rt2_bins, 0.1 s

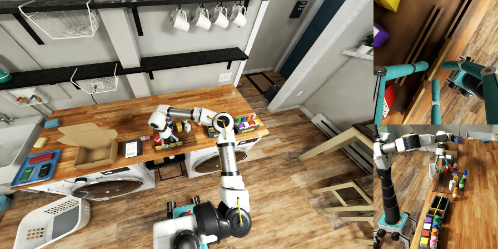R 515 9 1105, 0 -21 -98, -100 -6 1, 30, tips 0 -22 200, 18 10 200, -19 11 199. Camera 59 -17 1936, 59 -10 -80, -18 -98 0

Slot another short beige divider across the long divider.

0 128 128 126 128 128 128 211 128 128 128 128 128 128 128 128 128
